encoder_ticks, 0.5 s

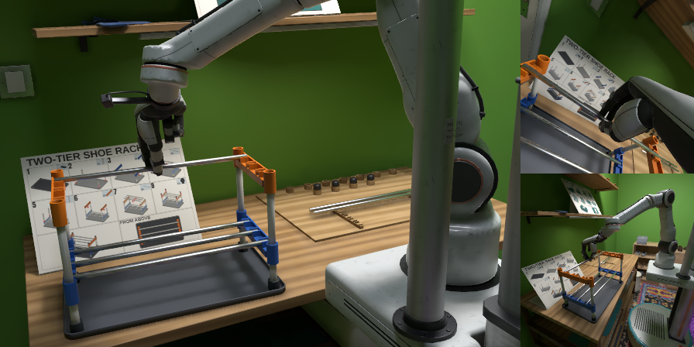R joints -49 16 102 -70 54 72, 575 393 278, 17 -5 -98, 98 -5 18, 6, tips 21 52 176, 33 80 177, 9 80 177, -15 60 80, -31 60 73. Torso joints 544. Base. Camera -599 631 602, 88 -37 -29, -40 -92 -4
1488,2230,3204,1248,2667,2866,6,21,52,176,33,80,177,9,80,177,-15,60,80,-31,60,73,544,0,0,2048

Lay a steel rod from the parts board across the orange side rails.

1489,2235,3207,1244,2661,2875,0,23,75,168,31,70,174,8,69,172,-14,60,79,-31,60,73,544,0,0,2048
